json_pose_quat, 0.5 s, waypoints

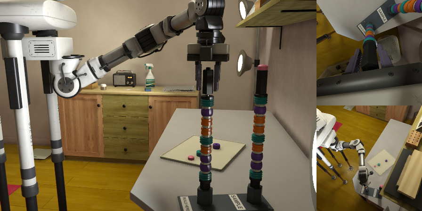R 728 -318 371, 0 0 -100, 94 -33 0, 38. Base. Camera 583 -1172 499, 0 98 -21, 100 -1 -1
{"arm": {"position": [0.728, -0.318, 0.371], "rotation": [0.001, -0.816, -0.577, 0.002], "gripper": 0.038}, "base": [0.000, 0.000, 0.000]}

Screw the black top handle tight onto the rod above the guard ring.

{"arm": {"gripper": 0.000}}
